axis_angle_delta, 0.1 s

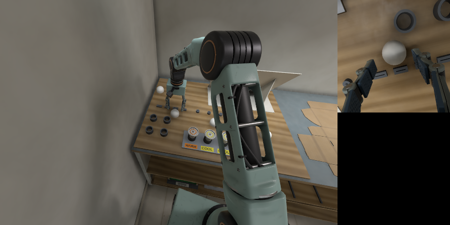R 528 310 85, -1 0 -100, -15 99 0, 72. Base. Camera -7 161 693, 61 22 -77, 34 -94 0

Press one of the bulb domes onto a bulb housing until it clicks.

position: 0.0 0.0 0.1; rotation: 0.76 -0.65 -0.03 0.3
base: 0.0 0.0 0.0
